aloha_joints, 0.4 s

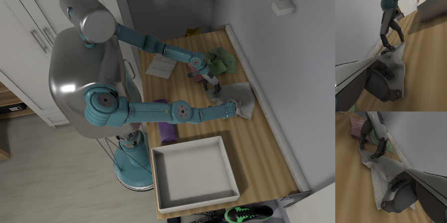R joints 60 1 -60 16 89 -38 -54, 600 -86 806, -3 5 -100, 70 72 2, 41, tips 15 19 125, 21 74 125, 4 75 126. L joints 43 14 -49 56 53 -43 -21, 555 91 803, -2 -4 -100, -74 67 -1, 41, tips 15 -19 124, 21 -75 126, 4 -75 126. Torso joints 393. Base. Camera 252 -715 1915, 2 55 -84, 98 -19 -11
[0.754, 0.247, -0.861, 0.970, 0.932, -0.747, -0.359, 0.43, 0.015, -0.019, 0.124, 0.021, -0.075, 0.126, 0.004, -0.075, 0.126, 1.039, 0.014, -1.048, 0.280, 1.549, -0.656, -0.941, 0.42, 0.015, 0.019, 0.125, 0.021, 0.074, 0.125, 0.004, 0.075, 0.126, 0.393, 0.000, 0.000, 0.000]

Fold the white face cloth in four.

[0.757, 0.236, -0.861, 0.942, 0.939, -0.734, -0.375, 0.42, 0.015, -0.019, 0.124, 0.021, -0.075, 0.125, 0.004, -0.075, 0.126, 1.064, -0.058, -1.048, 0.122, 1.646, -0.649, -1.086, 0.43, 0.015, 0.019, 0.125, 0.021, 0.074, 0.125, 0.004, 0.075, 0.126, 0.394, 0.000, 0.000, 0.000]
